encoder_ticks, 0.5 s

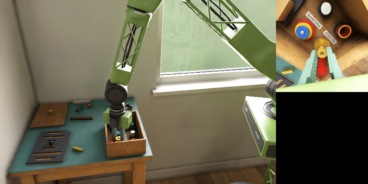R joints -15 46 117 0 17 113, 742 185 48, 0 0 -100, -99 15 0, 24. Torso joints 669. Base. Camera 494 939 681, 19 -87 -45, -98 -21 0
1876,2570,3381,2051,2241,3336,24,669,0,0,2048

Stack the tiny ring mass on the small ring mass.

1876,2580,3381,2051,2230,3336,15,669,0,0,2048
